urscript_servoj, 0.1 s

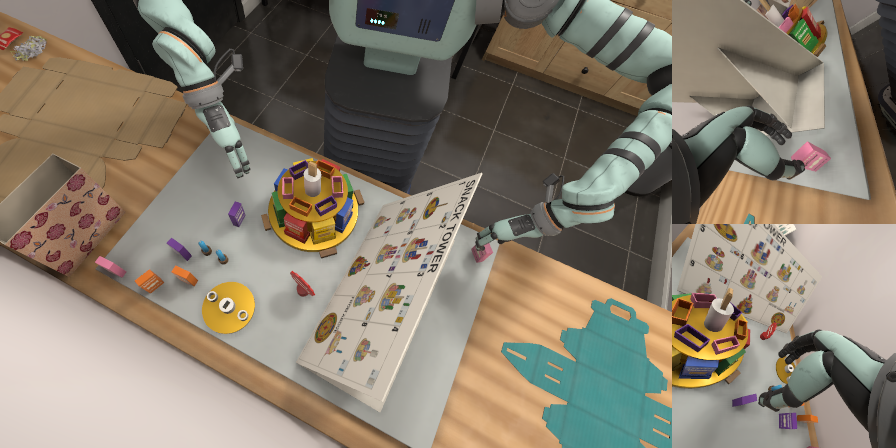R joints 119 92 -123 123 103 -34 21, 450 -256 230, 0 1 -100, 79 61 0, 54, tips 12 6 105, 20 72 105, 5 72 105. L joints 49 81 -59 103 124 -51 -35, 451 291 98, 0 0 -100, -39 92 0, 34, tips 13 -16 104, 20 -62 105, 5 -63 105. Torso joints 266. Base. Camera 831 -10 825, -43 -5 -90, -20 98 4
servoj([2.0795, 1.5982, -2.1383, 2.1399, 1.8042, -0.5913, 0.3658]) # right
rq_move(84) # right
set_thumb([0.012, 0.006, 0.105]) # right
set_index([0.020, 0.072, 0.105]) # right
set_middle([0.005, 0.072, 0.105]) # right
servoj([0.8564, 1.4159, -1.0380, 1.8032, 2.1721, -0.8823, -0.6181]) # left
rq_move(149) # left
set_thumb([0.013, -0.016, 0.104]) # left
set_index([0.020, -0.062, 0.105]) # left
set_middle([0.005, -0.063, 0.105]) # left
set_torso([0.266])
set_base([0.000, 0.000, 0.0000])

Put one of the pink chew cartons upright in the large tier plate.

servoj([2.0285, 1.6455, -2.0857, 2.0546, 2.0728, -0.6466, 0.0057]) # right
rq_move(83) # right
set_thumb([0.013, 0.005, 0.105]) # right
set_middle([0.005, 0.073, 0.105]) # right
servoj([0.8569, 1.4161, -1.0380, 1.8033, 2.1723, -0.8826, -0.6173]) # left
rq_move(148) # left
set_thumb([0.013, -0.016, 0.105]) # left
set_base([0.000, 0.000, 0.0001])
